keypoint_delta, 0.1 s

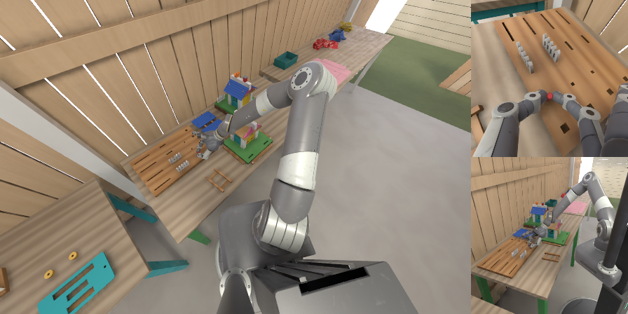R -210 754 512, -68 73 -9, -20 -7 98, 6, tips 0 -16 176, 30 124 158, 0 14 178, -30 123 159. Base. Camera 812, 0 84 54, 100 0 0

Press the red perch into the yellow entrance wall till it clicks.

R503473493508508508513510496t500526486i500491507m500460476r500493506 B500500500
